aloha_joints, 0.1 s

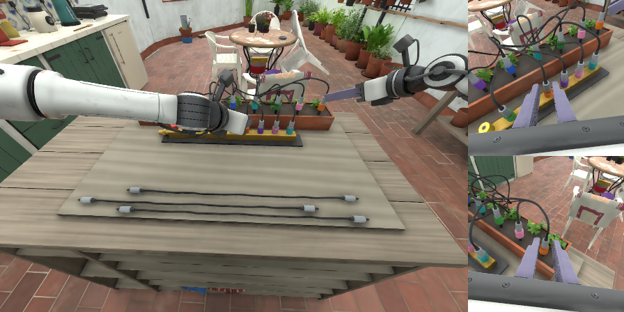R joints 106 59 -112 80 -67 29 -17, 700 -329 151, 74 37 -56, 44 -90 0, 26. L joints 103 23 -111 100 -139 43 78, 621 -28 108, 72 -41 -57, -50 -87 0, 25. Torso joints 323. Base. Head 0 46. Camera 151 0 433, 70 0 -72, 0 -100 0
[1.792, 0.403, -1.944, 1.753, -2.423, 0.744, 1.364, 0.20, 1.850, 1.036, -1.955, 1.390, -1.162, 0.503, -0.294, 0.20, 0.323, 0.000, 0.000, 0.000, -0.001, 0.800]

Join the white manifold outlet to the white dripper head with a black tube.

[1.891, 0.444, -1.975, 1.835, -2.301, 0.750, 1.295, 0.20, 1.950, 1.123, -1.970, 1.480, -1.202, 0.618, -0.283, 0.20, 0.323, 0.000, 0.000, 0.000, 0.002, 0.800]
